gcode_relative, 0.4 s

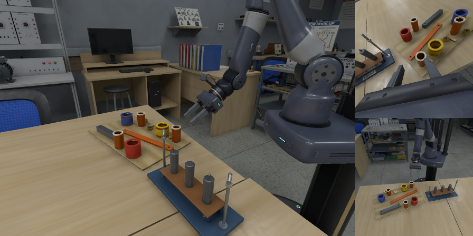R 476 -32 876, 75 22 -63, 29 -96 0, 56. Base. Camera 540 636 1160, -2 -92 -39, -100 2 1

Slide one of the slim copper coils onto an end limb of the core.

G91 G1 X11.7 Y-5.9 Z-7.4
